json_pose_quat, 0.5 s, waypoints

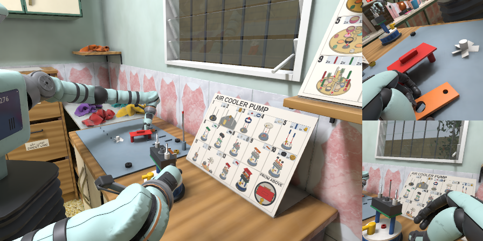R 567 -113 165, -29 69 -66, 65 65 39, 12, tips 13 27 105, 18 51 106, 4 52 105. L 361 568 8, -30 -7 -95, -32 95 3, 26, tips 13 -13 90, 13 -66 91, 5 -37 62. Base. Camera 647 -561 464, -7 95 -32, 100 7 -1
{"right": {"position": [0.567, -0.113, 0.165], "rotation": [0.269, -0.278, -0.867, -0.313], "gripper": 0.012, "thumb": [0.013, 0.027, 0.105], "index": [0.018, 0.051, 0.106], "middle": [0.004, 0.052, 0.105]}, "left": {"position": [0.361, 0.568, 0.008], "rotation": [0.157, 0.161, -0.974, 0.009], "gripper": 0.026, "thumb": [0.013, -0.013, 0.090], "index": [0.013, -0.066, 0.091], "middle": [0.005, -0.037, 0.062]}, "base": [0.000, 0.000, 0.000]}

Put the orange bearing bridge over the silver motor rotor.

{"right": {"gripper": 0.013, "thumb": [0.012, 0.026, 0.104], "middle": [0.003, 0.051, 0.105]}, "left": {"rotation": [0.158, 0.156, -0.975, 0.009], "gripper": 0.017, "thumb": [0.014, -0.018, 0.090], "index": [0.014, -0.057, 0.091]}}
